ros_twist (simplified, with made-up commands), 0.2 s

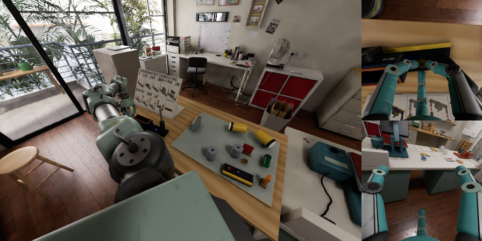R 271 -543 205, 95 10 -29, 2 -97 -25, 142, tips 0 -82 147, 71 41 147, -71 41 147. L -2 830 59, -1 0 -100, -89 47 1, 18, tips 0 17 146, 14 -9 147, -15 -9 147. Base. Head 66 41. Camera 55 78 597, 30 69 -66, 92 -40 0

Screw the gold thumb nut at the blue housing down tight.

right_twist: {linear: {x: 0.000, y: 0.002, z: 0.001}, angular: {x: 0.00, y: 0.00, z: 0.00}}
right_gripper: {position: 0.142}
right_thumb: {thumb_x: 0.000, thumb_y: 0.000, thumb_z: 0.000}
right_index: {index_x: 0.000, index_y: 0.000, index_z: 0.000}
right_middle: {middle_x: 0.000, middle_y: 0.000, middle_z: 0.000}
left_twist: {linear: {x: -0.002, y: 0.001, z: -0.002}, angular: {x: 0.00, y: 0.00, z: 2.03}}
left_gripper: {position: 0.015}
left_thumb: {thumb_x: 0.000, thumb_y: -0.010, thumb_z: -0.005}
left_index: {index_x: -0.016, index_y: 0.012, index_z: -0.007}
left_middle: {middle_x: 0.017, middle_y: 0.013, middle_z: -0.010}
cmd_vel: {linear: {x: 0.000, y: 0.000}, angular: {z: 0.00}}
head: {pan: 0.00, tilt: 0.00}
